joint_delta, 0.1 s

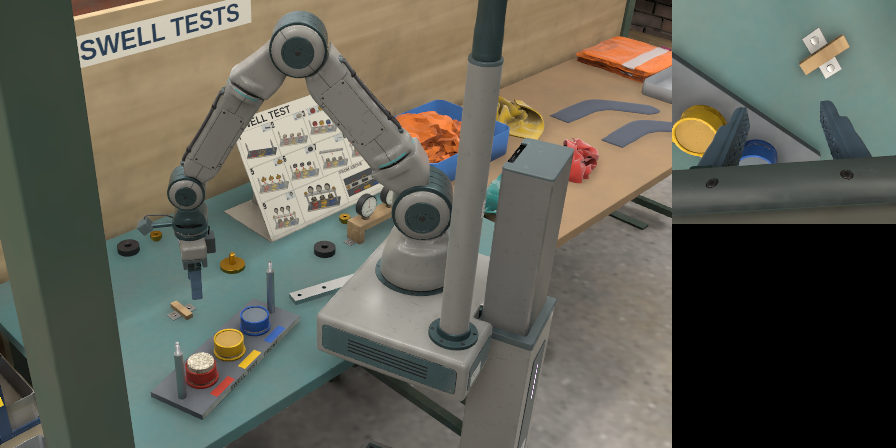R joints -23 32 5 117 -5 31 -10, 458 203 947, 0 0 -100, 67 -74 0, 62. Torso joints 601. Base. Camera -439 1325 1967, 39 -76 -53, -88 -47 2

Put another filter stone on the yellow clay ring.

R573523496465498512443500 B500500500
